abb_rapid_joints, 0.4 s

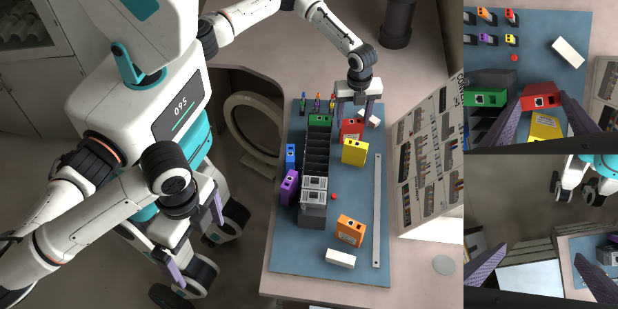R joints 139 57 -104 108 -56 108 -127, 360 -275 412, 0 0 -100, 0 100 0, 128. L joints 95 68 -109 95 90 -75 -35, 452 410 103, 0 0 -100, 88 48 0, 69. Torso joints 310. Base. Camera 658 -513 1138, -38 50 -78, 87 48 -11
T_ROB_R: MoveAbsJ [138.7,56.8,-104.0,107.6,-56.3,107.8,-127.1], vmax, fine, tool0;
T_ROB_R: g_MoveTo 128.0;
T_ROB_L: MoveAbsJ [94.9,68.1,-109.1,95.3,90.2,-75.4,-34.5], vmax, fine, tool0;
T_ROB_L: g_MoveTo 69.5;
Set_torso [309.8];
Set_base [0.0,0.0,0.0];

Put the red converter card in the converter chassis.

T_ROB_L: MoveAbsJ [101.8,70.0,-103.6,97.6,93.4,-86.9,-34.6], vmax, fine, tool0;
T_ROB_L: g_MoveTo 56.5;
